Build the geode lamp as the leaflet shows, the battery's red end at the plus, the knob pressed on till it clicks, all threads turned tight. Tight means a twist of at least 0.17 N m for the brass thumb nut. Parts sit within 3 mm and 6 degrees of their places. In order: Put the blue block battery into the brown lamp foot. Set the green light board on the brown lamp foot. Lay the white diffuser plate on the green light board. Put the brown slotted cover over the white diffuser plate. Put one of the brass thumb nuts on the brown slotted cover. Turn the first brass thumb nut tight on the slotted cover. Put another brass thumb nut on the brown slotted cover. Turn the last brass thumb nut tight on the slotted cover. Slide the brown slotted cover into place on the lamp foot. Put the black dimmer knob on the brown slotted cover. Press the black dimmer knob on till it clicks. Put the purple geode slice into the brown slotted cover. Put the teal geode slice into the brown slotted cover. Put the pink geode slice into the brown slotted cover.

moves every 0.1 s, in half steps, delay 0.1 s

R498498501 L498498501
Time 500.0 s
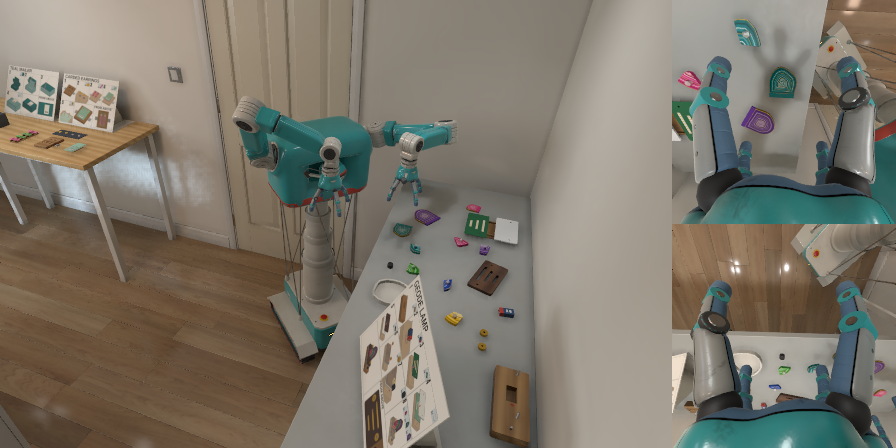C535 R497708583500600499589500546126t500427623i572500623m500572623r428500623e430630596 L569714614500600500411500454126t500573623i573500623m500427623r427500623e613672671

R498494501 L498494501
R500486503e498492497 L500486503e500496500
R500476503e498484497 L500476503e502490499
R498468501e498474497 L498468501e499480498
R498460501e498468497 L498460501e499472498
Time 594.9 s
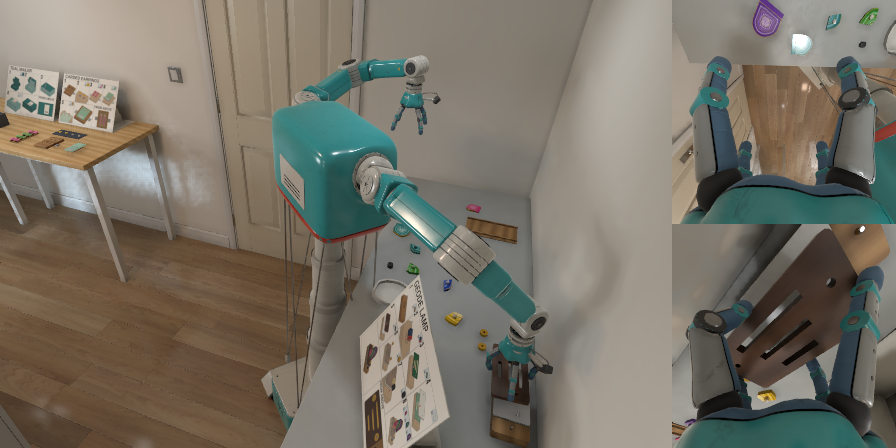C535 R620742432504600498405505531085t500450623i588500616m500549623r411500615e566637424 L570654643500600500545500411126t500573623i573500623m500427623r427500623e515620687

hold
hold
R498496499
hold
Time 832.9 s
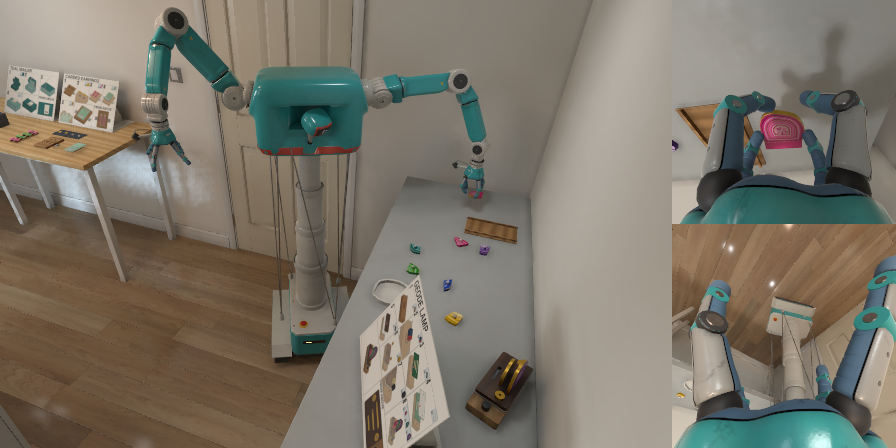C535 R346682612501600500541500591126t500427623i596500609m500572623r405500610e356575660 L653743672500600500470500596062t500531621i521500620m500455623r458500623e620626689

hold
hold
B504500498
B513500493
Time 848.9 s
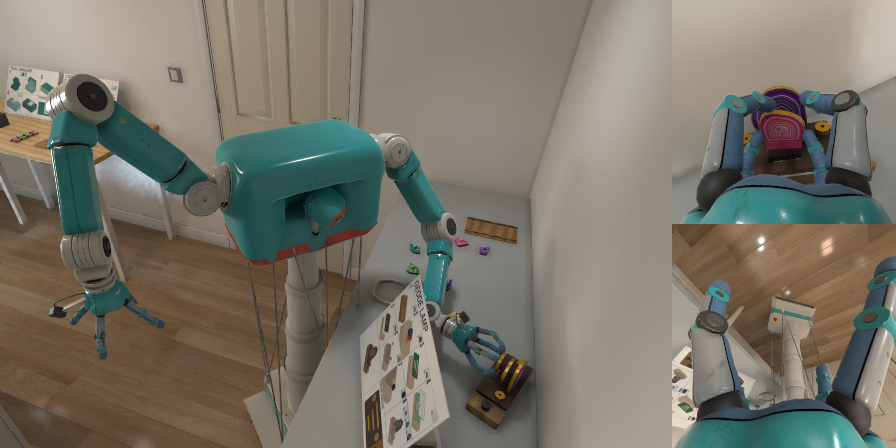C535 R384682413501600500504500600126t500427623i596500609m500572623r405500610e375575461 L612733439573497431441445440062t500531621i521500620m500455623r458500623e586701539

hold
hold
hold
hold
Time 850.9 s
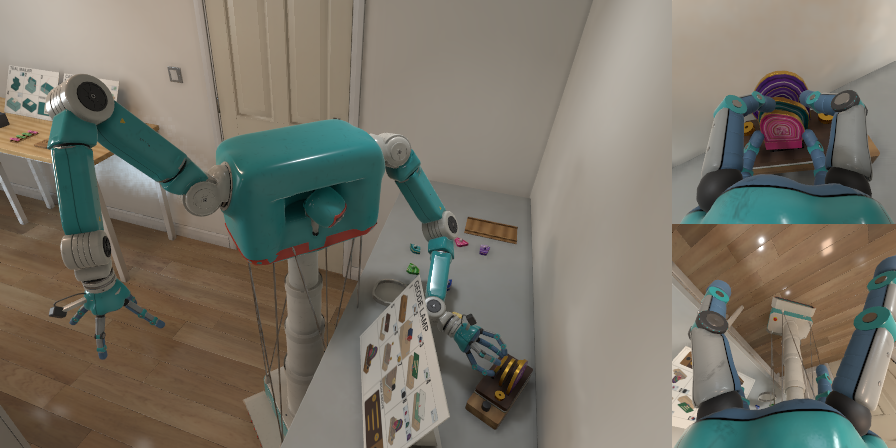C535 R384682413501600500504500600126t500427623i596500609m500572623r405500610e375575461 L613737439574513434449446433062t500531621i521500620m500455623r458500623e587700540

L500502500
L500502500
hold
L498500501
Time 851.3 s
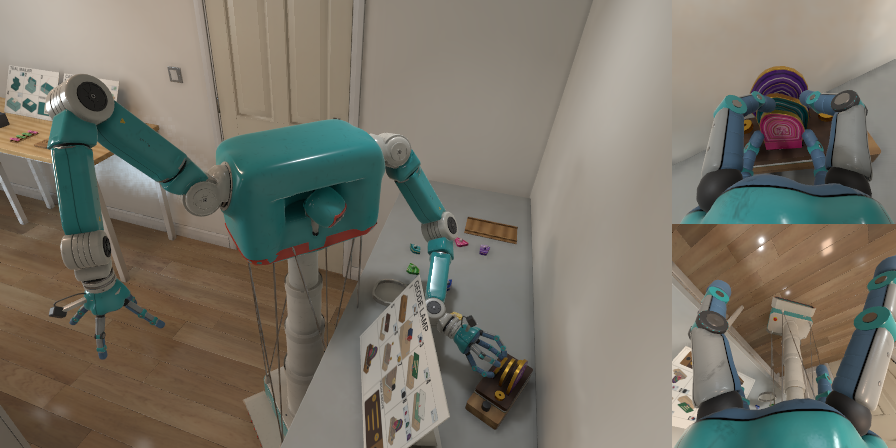C535 R384682413501600500504500600126t500427623i596500609m500572623r405500610e375575461 L613738439574514434449446433062t500531621i521500620m500455623r458500623e587701540

L499502503
hold
L499502503
L500504500
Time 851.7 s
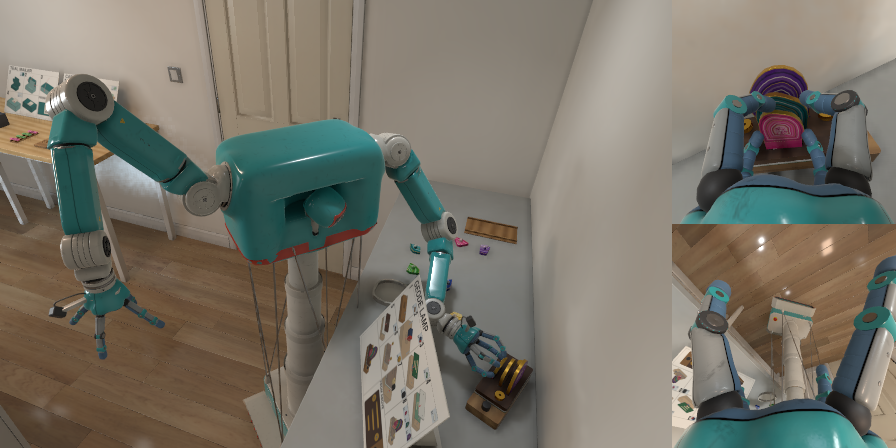C535 R384682413501600500504500600126t500427623i596500609m500572623r405500610e375575461 L613738439574513434449446433063t500531621i521500620m500454623r459500623e586701540

L500504500
L498496501
hold
hold
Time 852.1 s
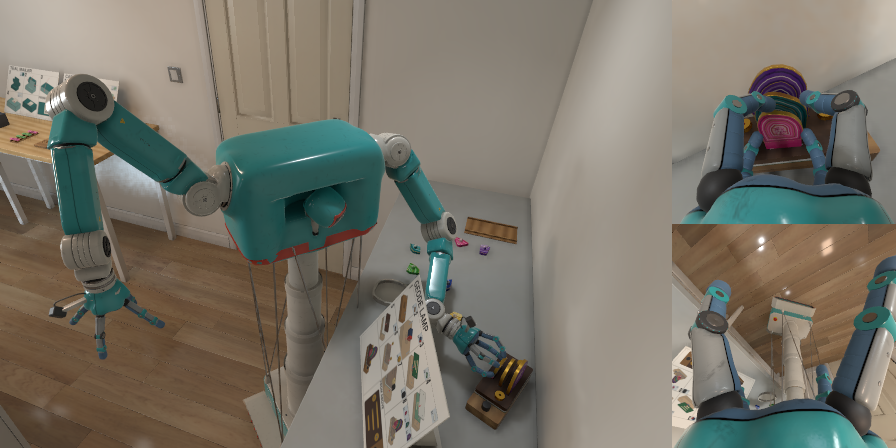C535 R384682413501600500504500600126t500427623i596500609m500572623r405500610e375575461 L613738439574514434449446433064t500531621i521500620m500453623r461500623e586701539

hold
hold
L501498502
hold
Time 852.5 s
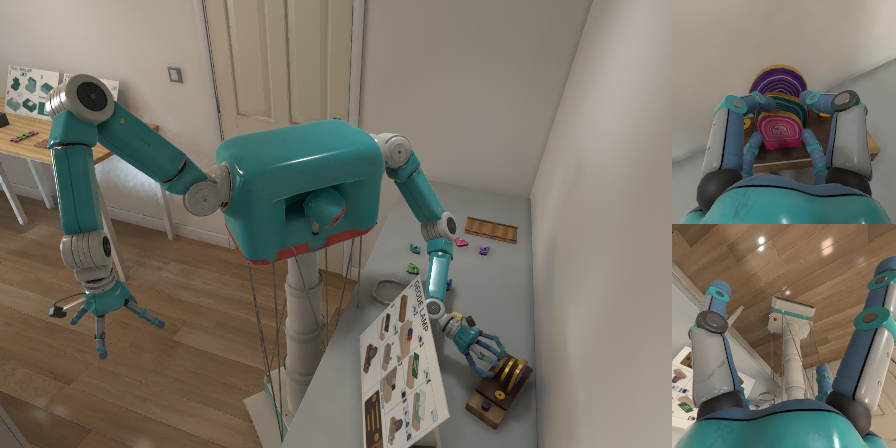C535 R384682413501600500504500600126t500427623i596500609m500572623r405500610e375575461 L613738439574514434449446433064t500531621i521500620m500453623r461500623e586701540

hold
hold
hold
hold
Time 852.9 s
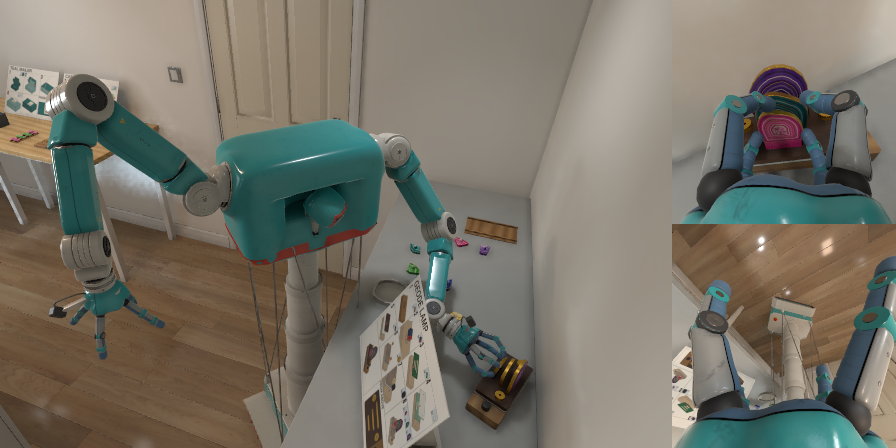C535 R384682413501600500504500600126t500427623i596500609m500572623r405500610e375575461 L613738439574514434449446433064t500531621i521500620m500453623r461500623e586701540

L500498500
L502498499502498499500
hold
L503498497
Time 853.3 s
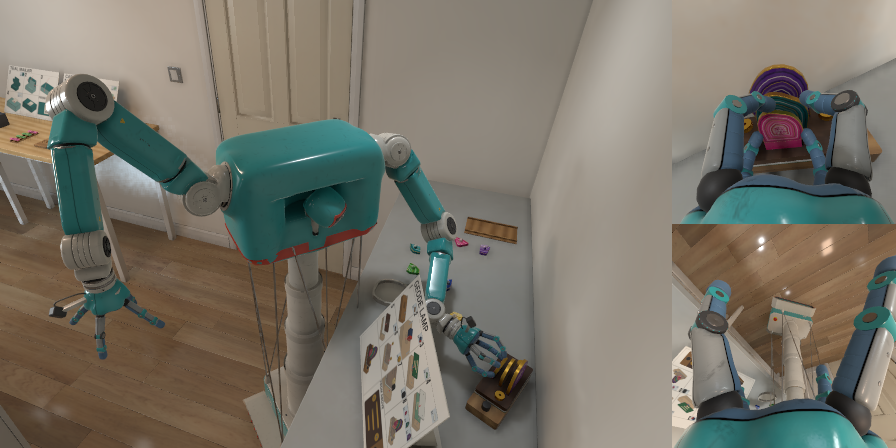C535 R384682413501600500504500600126t500427623i596500609m500572623r405500610e375575461 L613738439574514434450447432064t500531621i521500620m500453623r461500623e586701539

L503498497
L503498497
L503498497
L503498497
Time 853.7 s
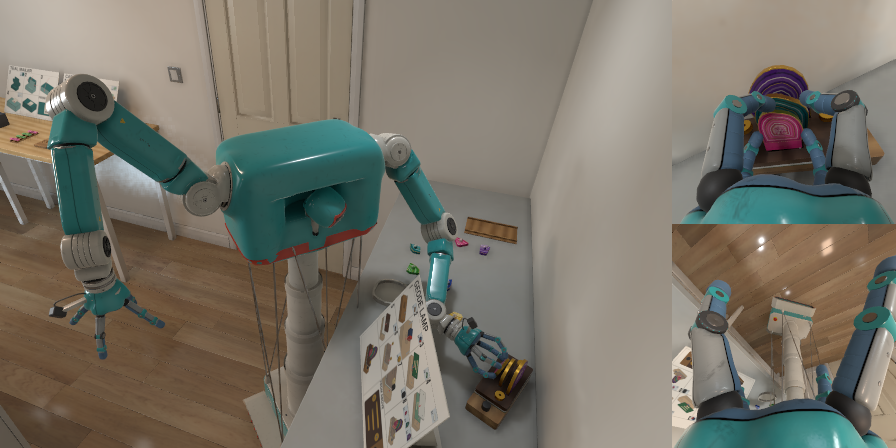C535 R384682413501600500504500600126t500427623i596500609m500572623r405500610e375575461 L614738438574514435450447432064t500531621i521500620m500453623r460500623e586701539

L501498497496502495500
L494500502489502489500
L492504506486502486500
L490504508485502485500
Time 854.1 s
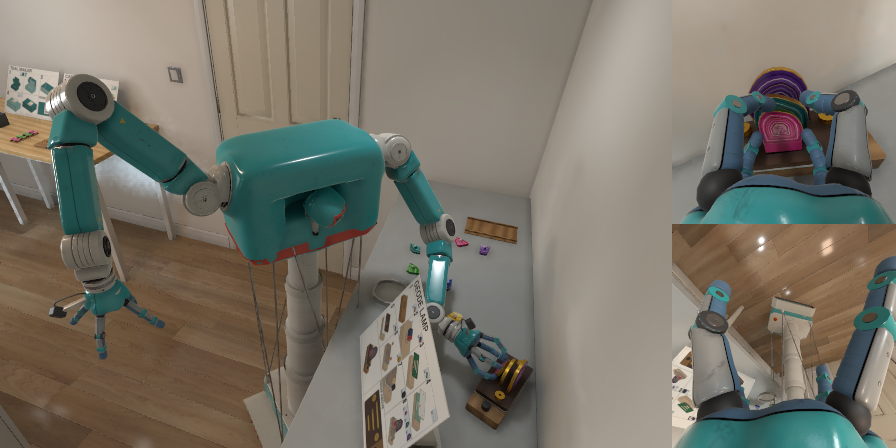C535 R384682413501600500504500600126t500427623i596500609m500572623r405500610e375575461 L613739438574507433446446435064t500531621i521500620m500453623r460500623e585701538

L492502508485504485500
L492504506487504484500
L493502503491502489500
L494502502496500495500
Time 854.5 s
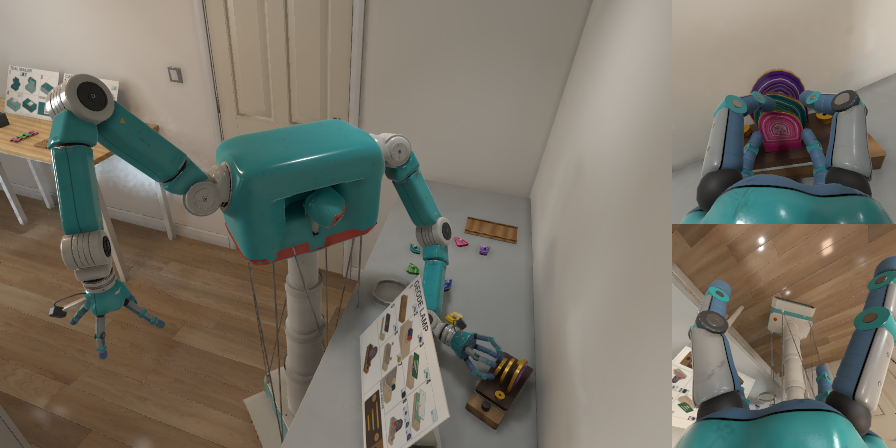C535 R384682413501600500504500600126t500427623i596500609m500572623r405500610e375575461 L612739439572491432439446442064t500531621i521500620m500453623r461500623e582703536

L494506502
L494506502
L497508503499500503500
L498508505498502505500
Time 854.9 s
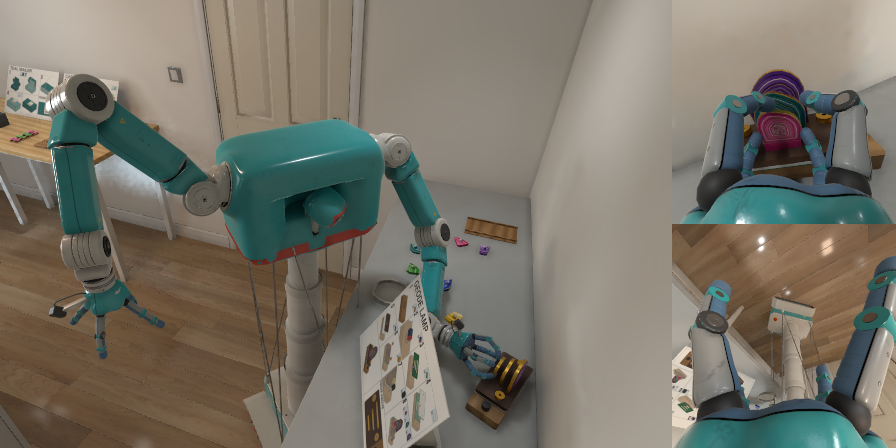C535 R384682413501600500504500600126t500427623i596500609m500572623r405500610e375575461 L611740440572489432438446443066t500531621i521500620m500452623r462500623e581704535

L500508506495502509500
L504508505494500511500
L505508507494500511500
L507508506494500511500
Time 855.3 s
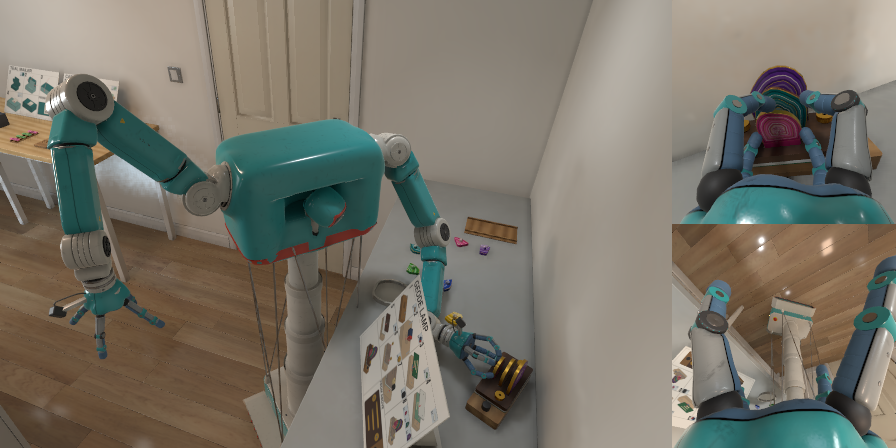C535 R384682413501600500504500600126t500427623i596500609m500572623r405500610e375575461 L612740441573491432442439446066t500531621i521500620m500451623r463500623e581704536

L506508504495500509500
L503506503
hold
hold
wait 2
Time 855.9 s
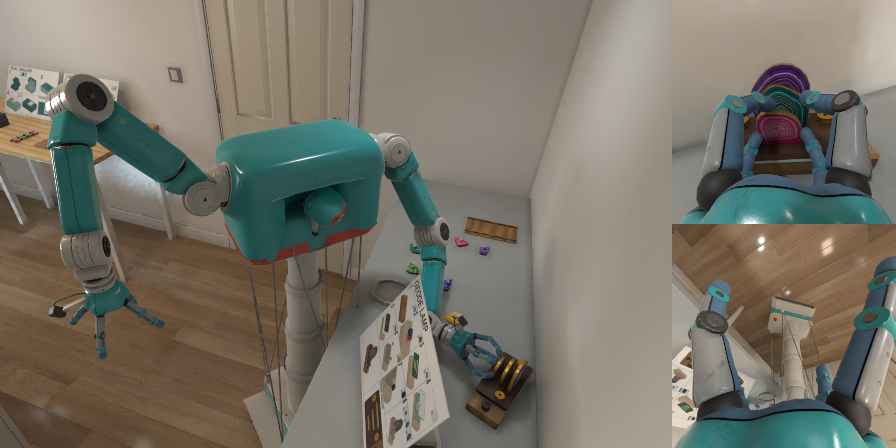C535 R384682413501600500504500600126t500427623i596500609m500572623r405500610e375575461 L612741441573491432444435448066t500531621i521500620m500452623r463500623e581704537

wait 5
L501502502
L501494502
L501482502504500498500
L500470496512500493500e518490508
L498466490520500490500e521486504
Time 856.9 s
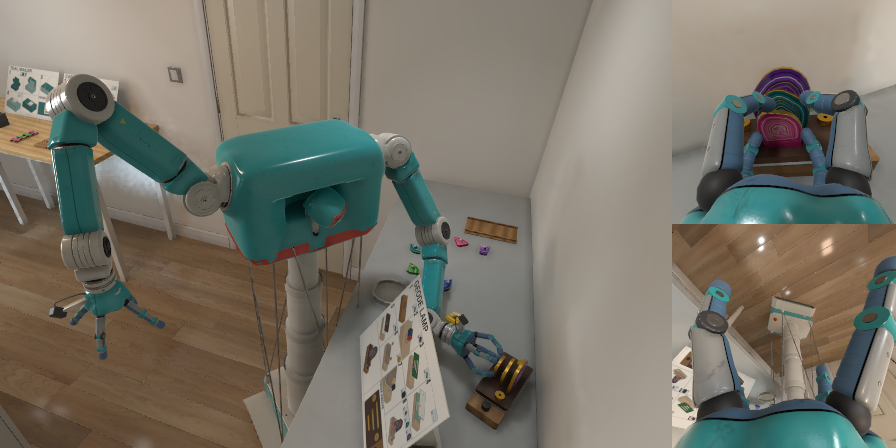C535 R384682413501600500504500600126t500427623i596500609m500572623r405500610e375575461 L613739441573493432444437447065t500531621i521500620m500452623r461500623e581704538

L498474490516500491500
L500484494508500494500
hold
L500494500502500499500
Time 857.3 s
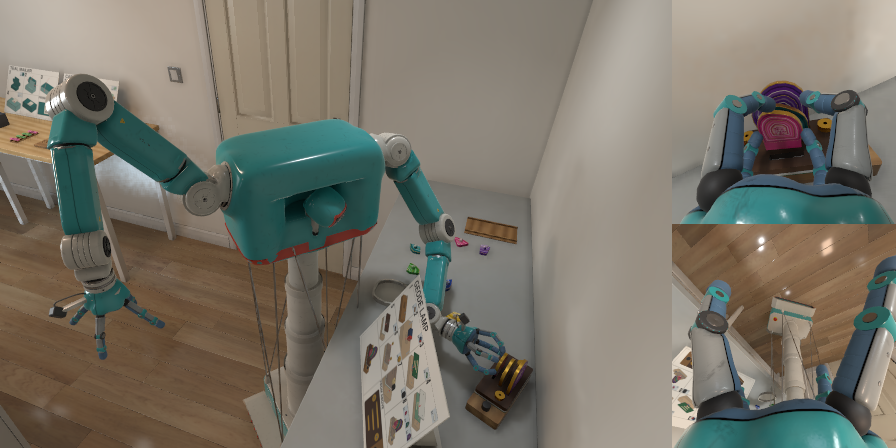C535 R384682413501600500504500600126t500427623i596500609m500572623r405500610e375575461 L612735439573495432441445441065t500531621i521500620m500453623r461500623e585702539

hold
hold
hold
hold
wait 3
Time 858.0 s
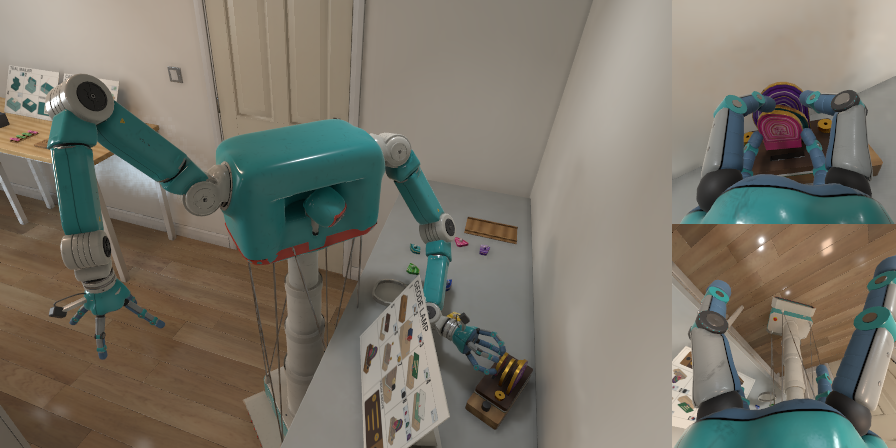C535 R384682413501600500504500600126t500427623i596500609m500572623r405500610e375575461 L612734439573496432441446440065t500531621i521500620m500453623r461500623e585702539

hold
hold
hold
hold
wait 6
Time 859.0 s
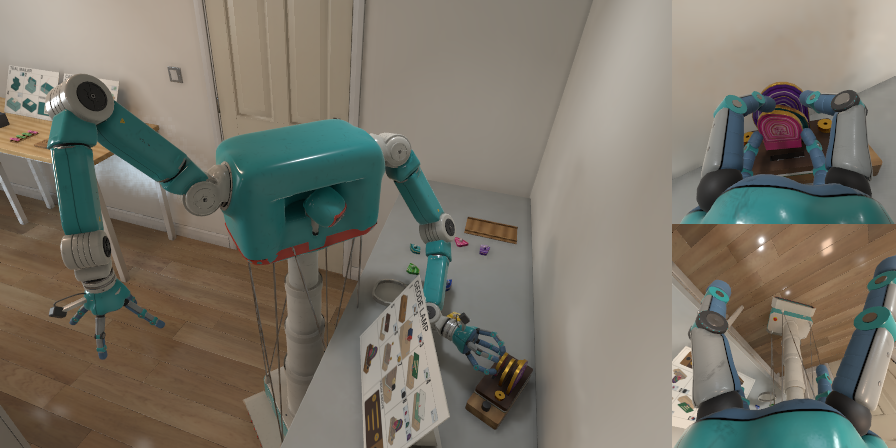C535 R384682413501600500504500600126t500427623i596500609m500572623r405500610e375575461 L612734439573496432441446440065t500531621i521500620m500453623r461500623e585702539

hold
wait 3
L500498500503500501500
L500498500509498505500
L499500498514498507500
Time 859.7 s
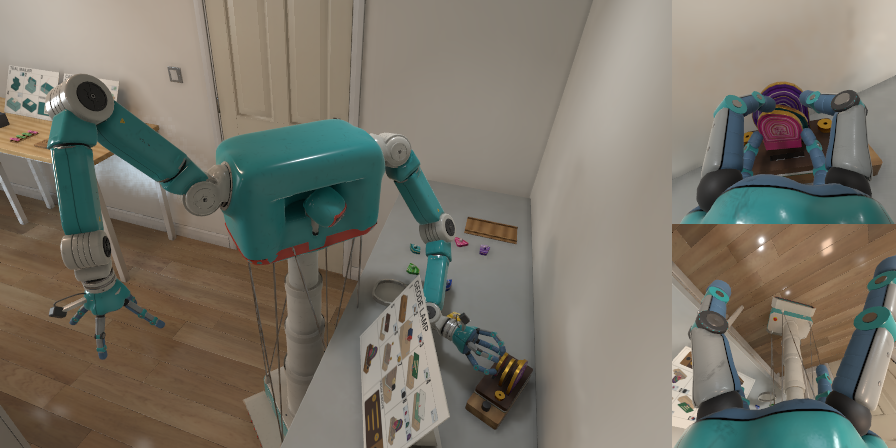C535 R384682413501600500504500600126t500427623i596500609m500572623r405500610e375575461 L612734439573497432441446440065t500531621i521500620m500453623r461500623e585701539

L497504499519498509500
L499506498519496509500
L499508498513498505500
L497508499
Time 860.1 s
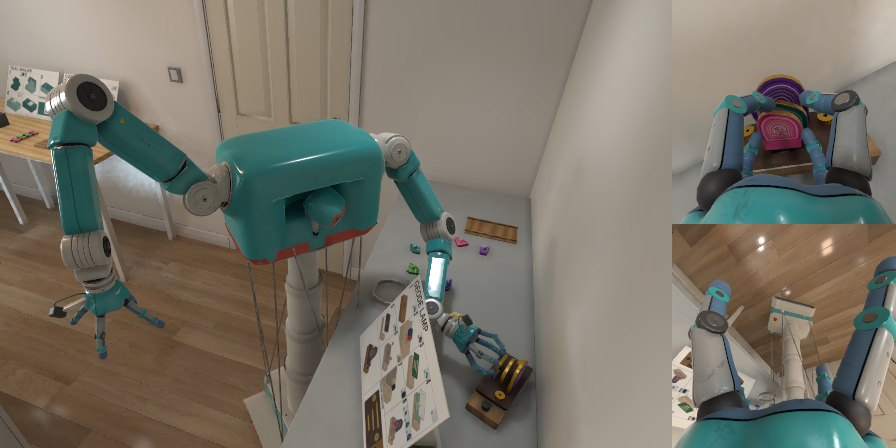C535 R384682413501600500504500600126t500427623i596500609m500572623r405500610e375575461 L612736439574510434446450432065t500531621i521500620m500453623r461500623e586701540

L498504501
L500502500
hold
L500500500
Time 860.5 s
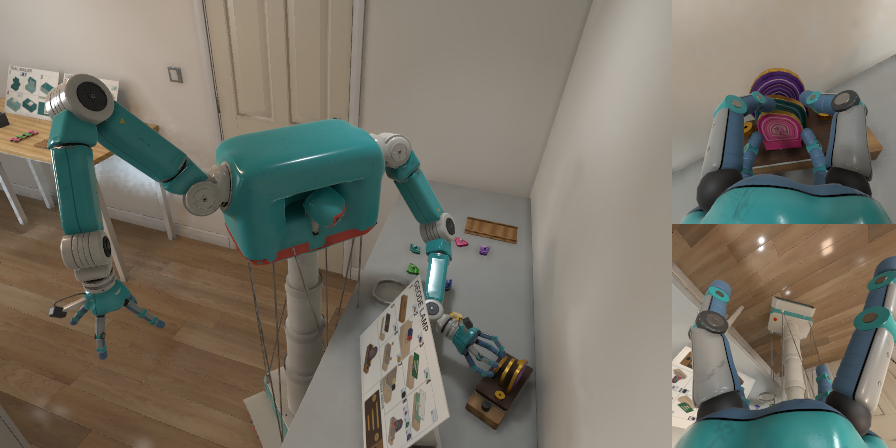C535 R384682413501600500504500600126t500427623i596500609m500572623r405500610e375575461 L612738438574512434446452431065t500531621i521500620m500453623r461500623e585701539

L499500503
L499500503
L500502500
L500502500
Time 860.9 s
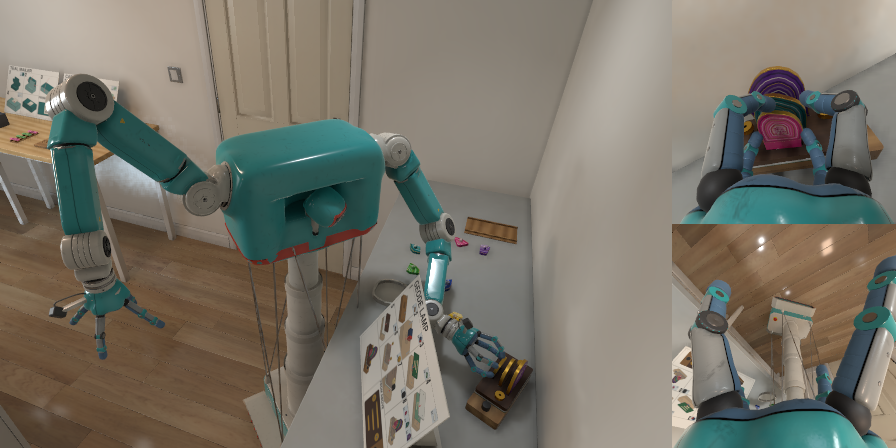C535 R384682413501600500504500600126t500427623i596500609m500572623r405500610e375575461 L612738438574512434446452431065t500531621i521500620m500453623r461500623e585702539

L498502501
L500498500
hold
hold
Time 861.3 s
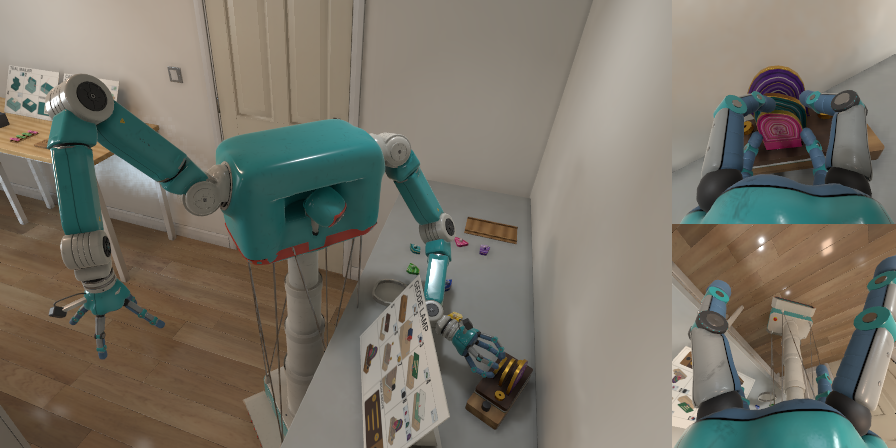C535 R384682413501600500504500600126t500427623i596500609m500572623r405500610e375575461 L612738438574512434446452431065t500531621i521500620m500452623r462500623e585702539

L499498503
hold
hold
hold
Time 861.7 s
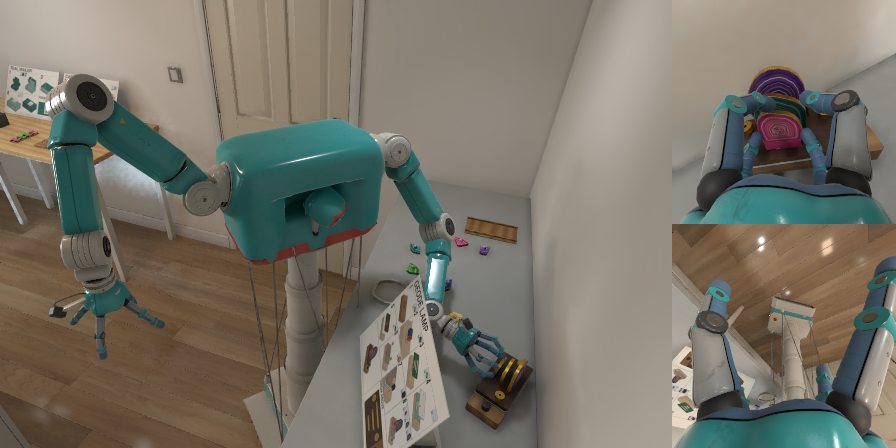C535 R384682413501600500504500600126t500427623i596500609m500572623r405500610e375575461 L612738438574512434446452431065t500531621i521500620m500452623r462500623e585702539

hold
hold
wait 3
L500498500
L502498499
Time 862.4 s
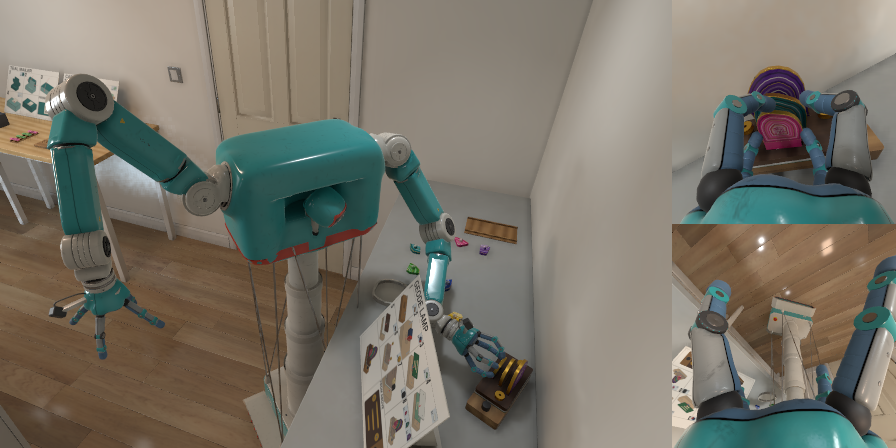C535 R384682413501600500504500600126t500427623i596500609m500572623r405500610e375575461 L612738438574512434446452431065t500531621i521500620m500452623r462500623e585702539

L501498497
L503500497
L503500497
L503498497
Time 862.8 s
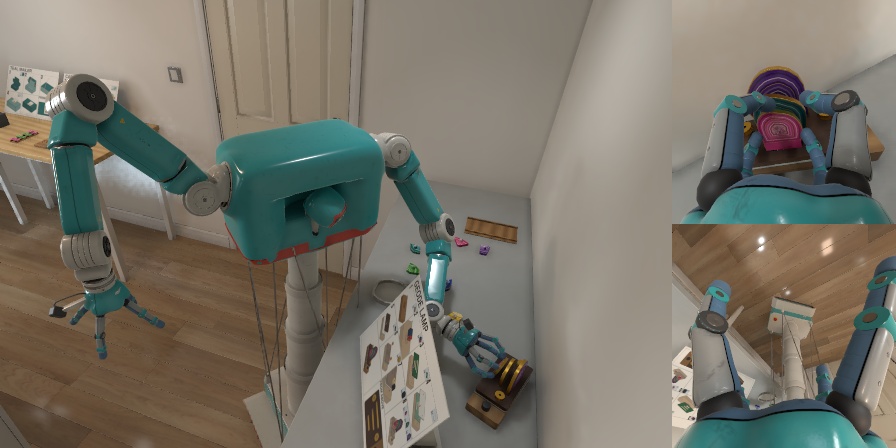C535 R384682413501600500504500600126t500427623i596500609m500572623r405500610e375575461 L613738438574512434446452431065t500531621i521500620m500452623r462500623e585702538

L503498497
L501500497497500499500
L496502502492500490500
L493500505487502484500
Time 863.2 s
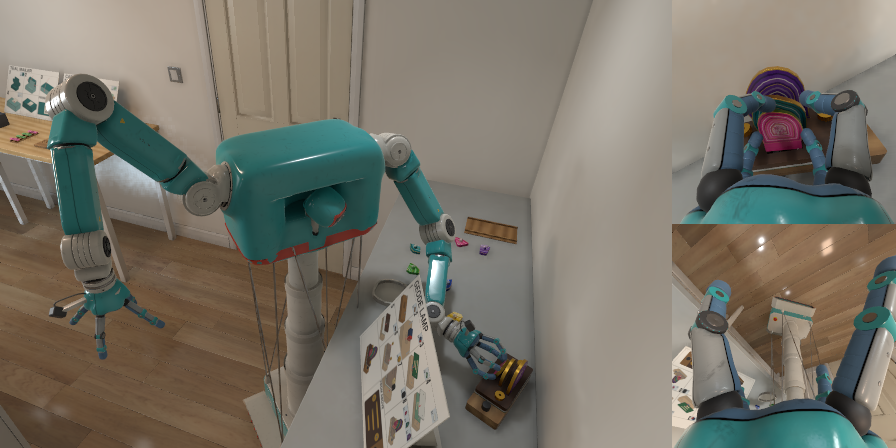C535 R384682413501600500504500600126t500427623i596500609m500572623r405500610e375575461 L613739437574511434446451431065t500531621i521500620m500453623r461500623e584702538

L490502508485502485500
L490504506485504485500
L492504506484504483500
L491504504488502488500
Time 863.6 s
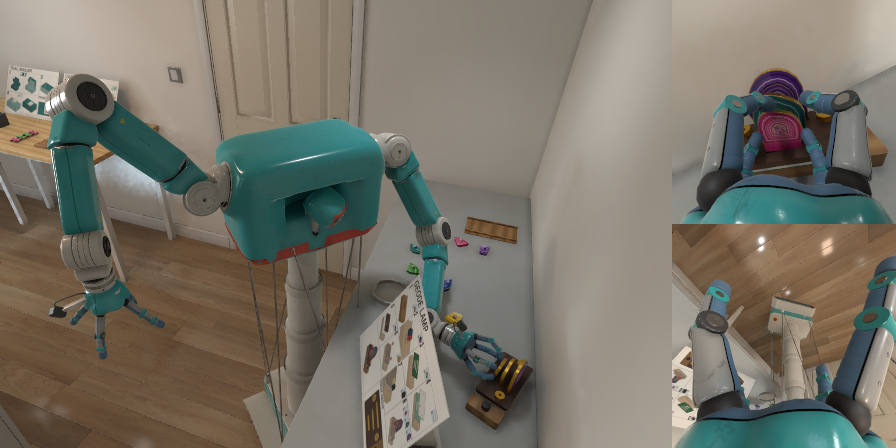C535 R384682413501600500504500600126t500427623i596500609m500572623r405500610e375575461 L611739438573496432439451437065t500531621i521500620m500452623r462500623e581703536

L494506502
L494508502
L494508502
L494510502501502502500
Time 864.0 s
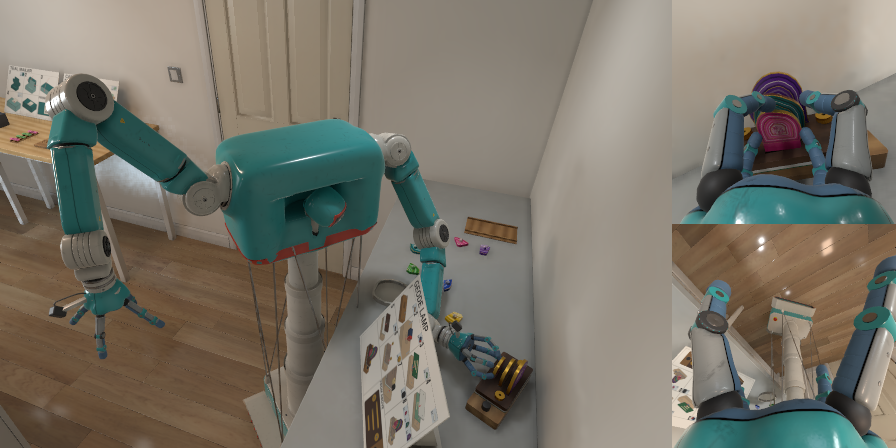C535 R384682413501600500504500600126t500427623i596500609m500572623r405500610e375575461 L610739439572487432436451441066t500531621i521500620m500451623r463500623e580704534

L497510503499502503500
L500498500500500500500
hold
hold
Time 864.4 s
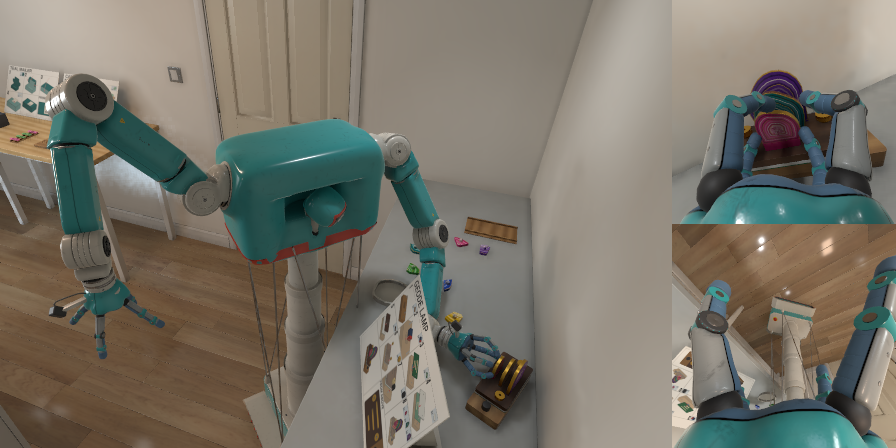C535 R384682413501600500504500600126t500427623i596500609m500572623r405500610e374575461 L610740439572487432436450441067t500531621i521500620m500450623r464500623e579704534

hold
hold
hold
hold
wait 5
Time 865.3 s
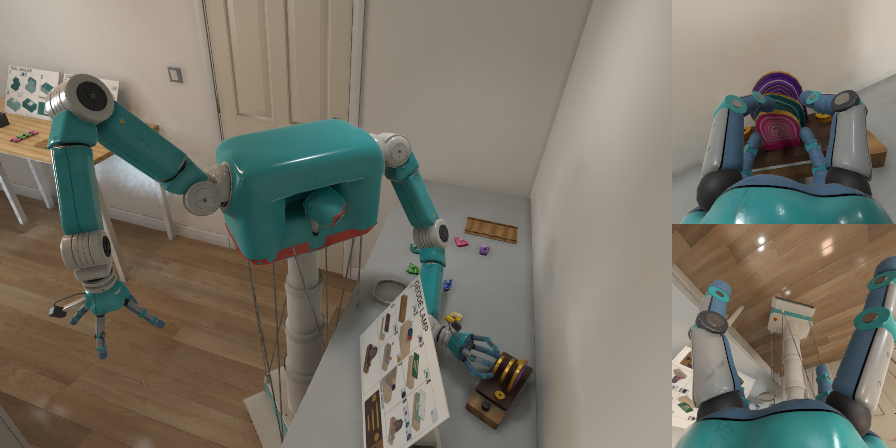C535 R384682413501600500504500600126t500427623i596500609m500572623r405500610e375575461 L610739439572487432436451441067t500531621i521500620m500450623r464500623e579704535

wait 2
L499488498
L499476498
L503474497503500503500
L507478497509500505500
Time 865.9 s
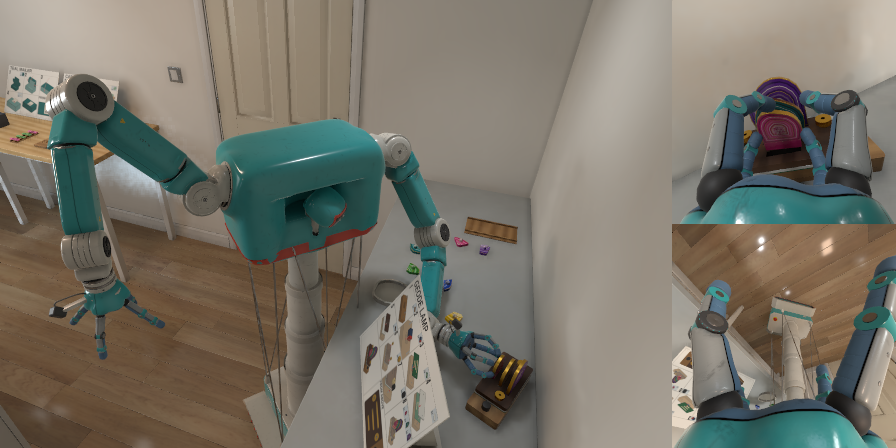C535 R384682413501600500504500600126t500427623i596500609m500572623r405500610e375575461 L610737439572488432436451441066t500531621i521500620m500452623r462500623e580704536

L505482496508500503500
L502488499503500503500
L500492500
hold
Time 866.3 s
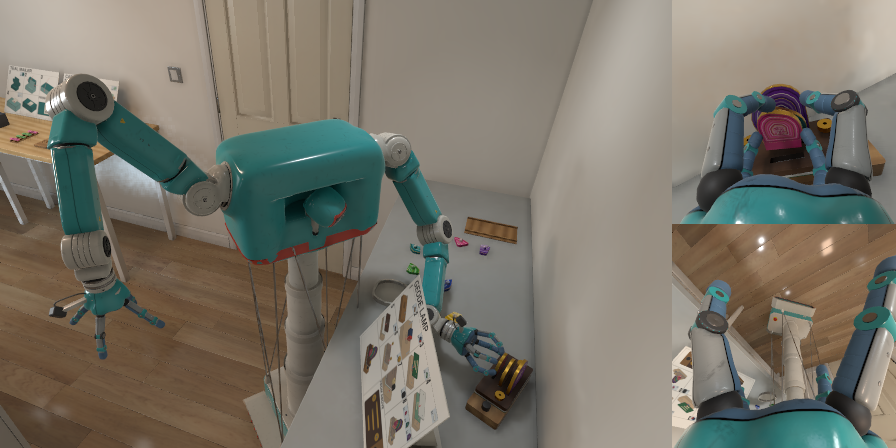C535 R384682413501600500504500600126t500427623i596500609m500572623r405500610e375575461 L611734438573493432438451439065t500531621i521500620m500452623r462500623e583703538

hold
hold
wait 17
L501498502503500501500
L501498502507498506500
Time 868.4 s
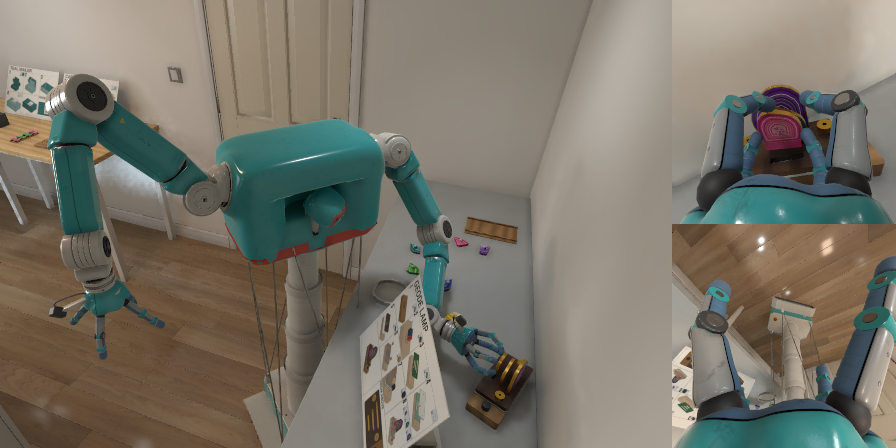C535 R384682413501600500504500600126t500427623i596500609m500572623r405500610e375575461 L611734438573493432438451439065t500531621i521500620m500452623r462500623e583703538

L501500502511496511500
L501502502514496512500
L503504501514496514500
L502508499514498512500
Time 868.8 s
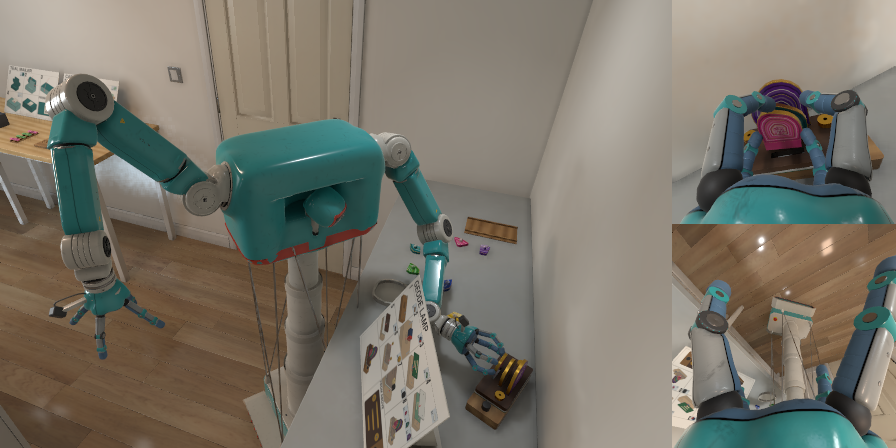C535 R384682413501600500504500600126t500427623i596500609m500572623r405500610e375575461 L612735438574503433442452434065t500531621i521500620m500452623r462500623e583703540

L502508499
L501506502
L498504501501500502500
L498502501
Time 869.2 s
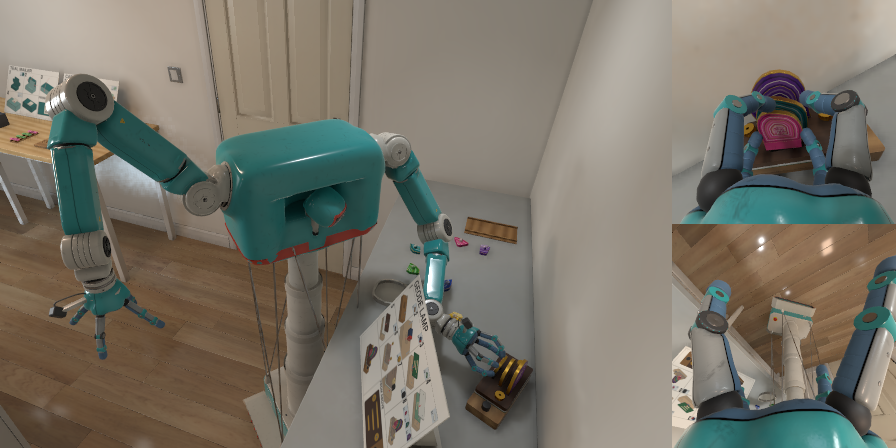C535 R384682413501600500504500600126t500427623i596500609m500572623r405500610e375575461 L612737438575511434445453430065t500531621i521500620m500452623r462500623e583703540

L500500500
L500502500
hold
L498502501
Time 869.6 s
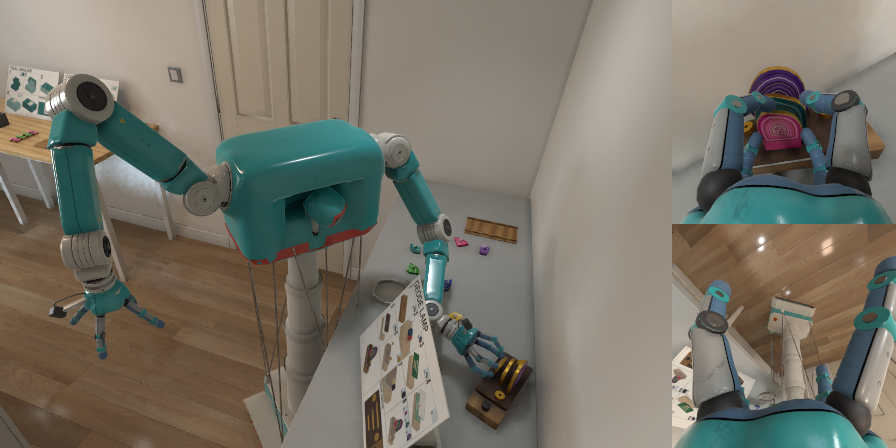C535 R384682413501600500504500600126t500427623i596500609m500572623r405500610e375575461 L612738438575512434446453430065t500531621i521500620m500452623r462500623e583703539

hold
L500502500
L500498500
hold
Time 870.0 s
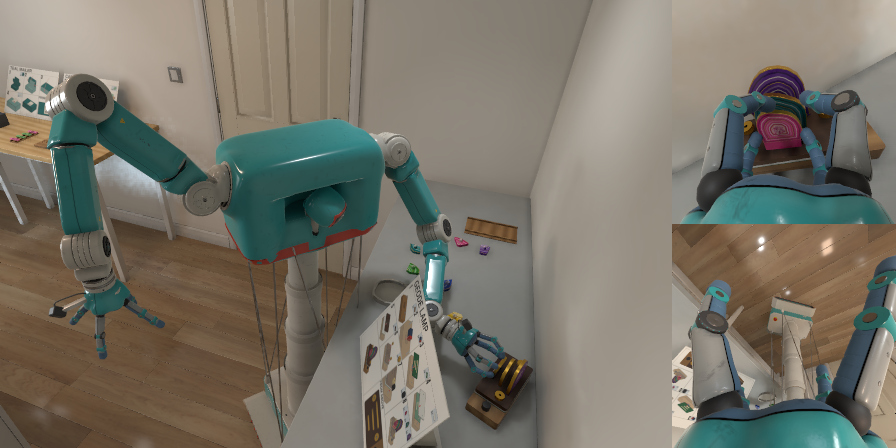C535 R384682413501600500504500600126t500427623i596500609m500572623r405500610e375575461 L612738438575512434446453430066t500531621i521500620m500452623r462500623e583703539

hold
hold
hold
hold
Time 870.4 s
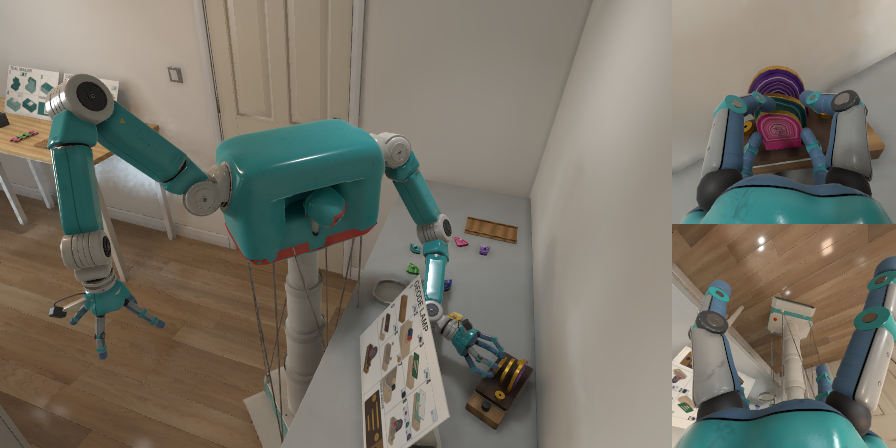C535 R384682413501600500504500600126t500427623i596500609m500572623r405500610e375575461 L612738438575512434446453430065t500531621i521500620m500452623r462500623e583703539

hold
hold
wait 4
L500498500499500498500
L502498499
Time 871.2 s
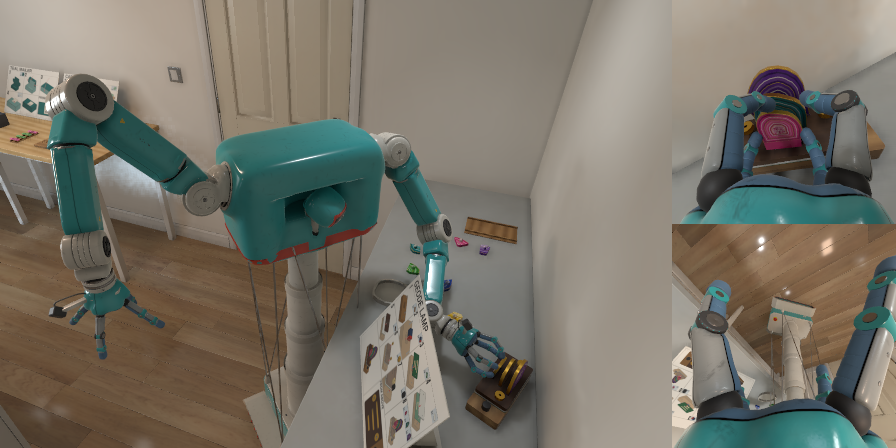C535 R384682413501600500504500600126t500427623i596500609m500572623r405500610e375575461 L612738438575512434446453430065t500531621i521500620m500452623r462500623e583703539

L504498498
L504500498
L503500497
L503498497
